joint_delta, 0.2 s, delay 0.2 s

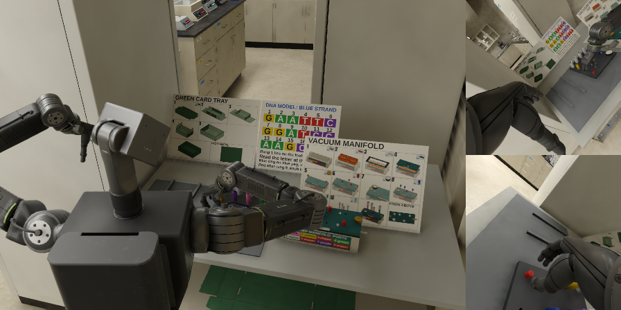R joints 62 50 -72 107 74 -54 -3, 505 -121 871, 0 0 -100, 55 83 0, 29, tips 13 18 105, 20 60 105, 5 60 105, -8 34 55, -18 32 50. L joints 145 68 -107 126 106 -76 35, 399 206 1174, 0 0 -100, -91 42 0, 81, tips 13 10 103, 18 -89 104, 3 -90 105, -11 -90 102, -24 -88 86. Torso joints 683. Base. Camera -674 -291 1780, 86 6 -50, 5 -100 -4

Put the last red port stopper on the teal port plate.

R489498496495490512499491t500505500i499495500m500495500r500500500l500500499 B500500500
